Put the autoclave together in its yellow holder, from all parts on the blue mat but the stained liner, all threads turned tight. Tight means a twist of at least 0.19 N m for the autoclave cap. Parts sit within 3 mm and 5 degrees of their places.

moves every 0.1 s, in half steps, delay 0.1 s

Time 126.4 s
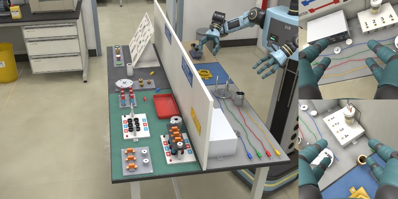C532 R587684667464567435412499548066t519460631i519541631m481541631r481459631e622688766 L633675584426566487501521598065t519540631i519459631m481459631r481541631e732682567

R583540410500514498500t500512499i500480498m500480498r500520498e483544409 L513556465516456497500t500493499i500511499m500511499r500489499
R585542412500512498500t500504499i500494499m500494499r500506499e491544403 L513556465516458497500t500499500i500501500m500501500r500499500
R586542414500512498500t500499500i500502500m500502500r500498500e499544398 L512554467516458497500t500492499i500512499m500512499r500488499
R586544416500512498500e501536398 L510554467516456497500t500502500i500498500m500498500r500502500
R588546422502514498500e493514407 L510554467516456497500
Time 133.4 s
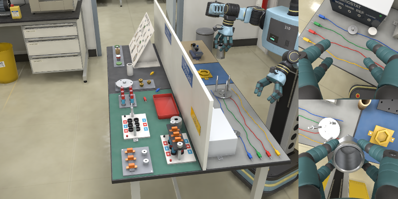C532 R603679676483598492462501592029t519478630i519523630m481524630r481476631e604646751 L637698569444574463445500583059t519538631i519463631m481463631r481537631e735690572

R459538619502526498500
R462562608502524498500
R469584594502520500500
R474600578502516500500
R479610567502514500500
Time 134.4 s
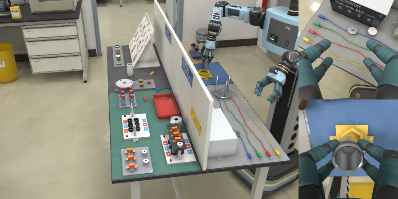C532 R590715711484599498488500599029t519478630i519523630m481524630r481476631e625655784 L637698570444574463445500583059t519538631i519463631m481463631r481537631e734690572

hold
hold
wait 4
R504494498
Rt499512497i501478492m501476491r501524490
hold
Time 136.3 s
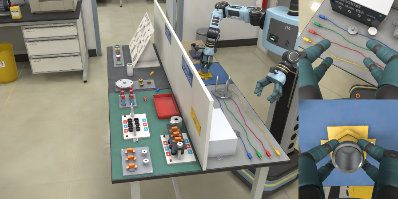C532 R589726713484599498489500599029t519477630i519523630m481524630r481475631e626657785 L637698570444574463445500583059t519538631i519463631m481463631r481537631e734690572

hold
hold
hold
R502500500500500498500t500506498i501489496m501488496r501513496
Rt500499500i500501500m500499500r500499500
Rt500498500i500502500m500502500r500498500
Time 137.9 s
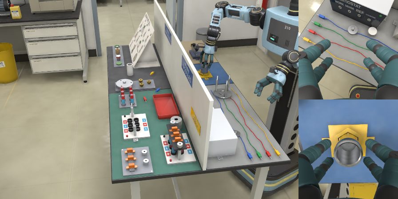C532 R590722713484599498489500599056t519464631i519536631m481537631r481464631e626656785 L637698570444574463445500583059t519538631i519463631m481463631r481537631e734690572

R478434478494492522500
R460446467494488530500
R449456460491486537500
R445460460491486539500
R445460460491484539500
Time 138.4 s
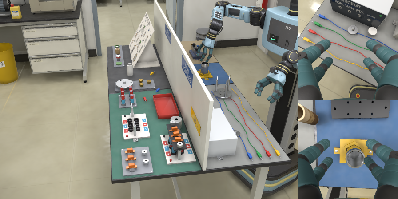C532 R583709707466594492481501598060t519462631i519538631m481537631r481462631e625655785 L637698569444574463445500583059t519538631i519463631m481463631r481537631e734690572

R445460460491484539500
R447460460491484539500
R449464462491486537500e488496493
R458470469492488531500
R470478478494492524500
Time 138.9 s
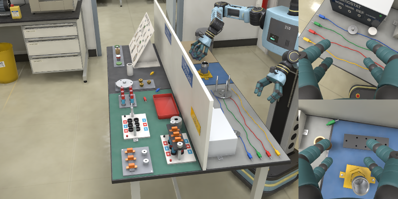C532 R569700697441578480469501595060t519462631i519538631m481537631r481462631e623655782 L637698569444574463445500583059t519538631i519463631m481463631r481537631e735690572

R485488489497494514500
hold
hold
hold
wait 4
R502500502
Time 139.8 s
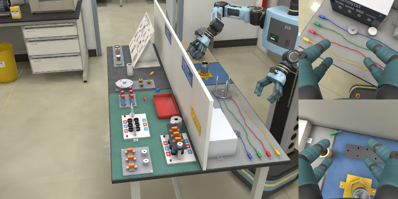C532 R567698696437574478467500594060t519462631i519538631m481537631r481462631e622655782 L637698569444574463445500583059t519538631i519463631m481463631r481537631e735690572

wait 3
R502498500 B500501499
B500505497
B500510494
B501515491
B501520488
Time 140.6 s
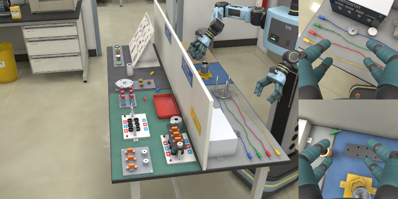C532 R568698696437574478468500595060t519462631i519538631m481537631r481462631e624655781 L637697568444574463446501584059t519538631i519463631m481463631r481537631e735690570

B501525484
B501530481
B502534479
B502539476
B502543473
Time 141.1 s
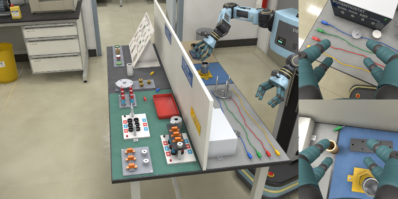C532 R576698691435574483474500597060t519462631i519538631m481537631r481462631e636655773 L636697560441574467452500587059t519538631i519463631m481463631r481537631e733690556

B503547471
B503551469
B503554466
B503557464
B504560462
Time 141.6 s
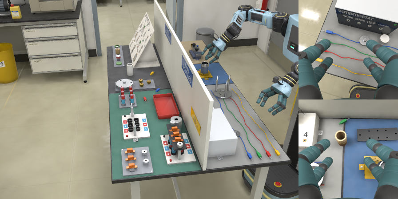C532 R588698683434574491486500599060t519462631i519538631m481537631r481462631e657655757 L632698545438574474462500593059t519538631i519463631m481463631r481537631e729690531

B504563461
B504566459
B505567458
B505568457
B505570457
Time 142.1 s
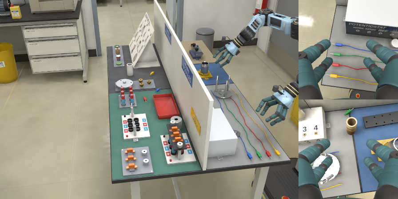C532 R603698669433574501502500600060t519462631i519538631m481537631r481462631e682655733 L625698526435574484477500597059t519538631i519463631m481463631r481537631e718690498

B505571456
B505571456
B505571456
B505570456
B505569456
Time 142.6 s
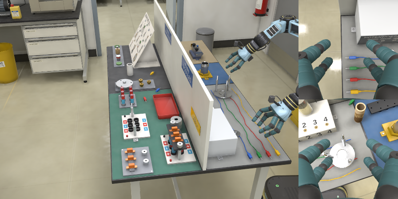C532 R617698650434574513520500598060t519462631i519538631m481537631r481462631e709655695 L612698505433574497495500600059t519538631i519463631m481463631r481537631e697690458

B504569457
B504568458
B504565459
B504563461
B504561462
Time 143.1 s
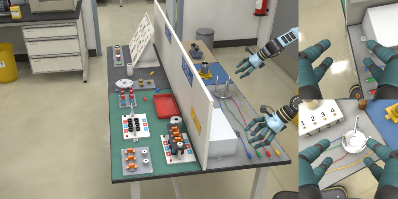C532 R626698634437574523534500594060t519462631i519538631m481537631r481462631e722655669 L600698491433574507510500600059t519538631i519463631m481463631r481537631e679690435

B504558464
B503555466
B503551468
B503548470
B503544473
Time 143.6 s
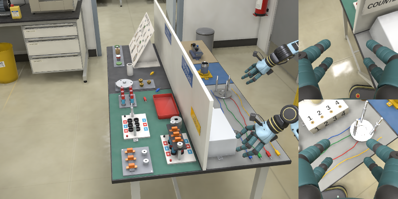C532 R631698618441574531546500589060t519462631i519538631m481537631r481462631e731655639 L587698480435574515523500597059t519538631i519463631m481463631r481537631e658690413

B502540475
B501535478
B501530481
B501525484
B501521487
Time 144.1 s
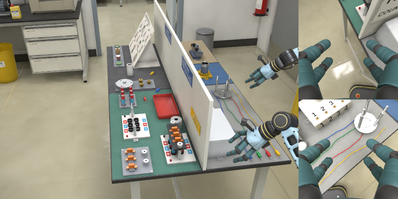C532 R634698608444574536554500584060t519462631i519538631m481537631r481462631e736655619 L578698474436574521531500595059t519538631i519463631m481463631r481537631e642690400

B501516490
B501511493
B500506496
hold
hold
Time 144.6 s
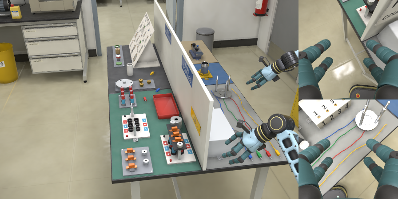C532 R634698604445574538556500583060t519462631i519538631m481537631r481462631e737655611 L575698472437574523534500594059t519538631i519463631m481463631r481537631e635690396

hold
hold
hold
hold
hold
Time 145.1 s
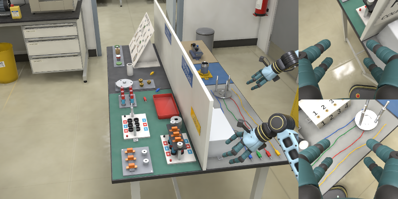C532 R634698605445574537556500583060t519462631i519538631m481537631r481462631e737655611 L575698473437574523534500594059t519538631i519463631m481463631r481537631e635690396

hold
hold
B500502499
B500504497
B500507494
B500511492
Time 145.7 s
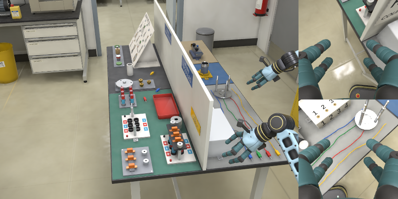C532 R635698605445574538556500583060t519462631i519538631m481537631r481462631e737655610 L575698473437574523534500594059t519538631i519463631m481463631r481537631e634690396

B500514490
B500517488
B500520486
B501523483
B501526481
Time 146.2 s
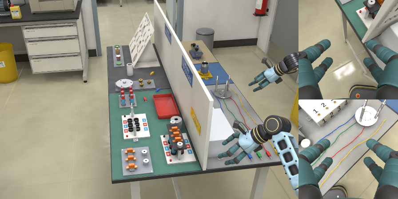C532 R637698600447574540560500580060t519462631i519538631m481537631r481462631e739655602 L570698471438574526539500592059t519538631i519463631m481463631r481537631e628690392

B501529479
B500532477
B501535475
B501537473
B501540471
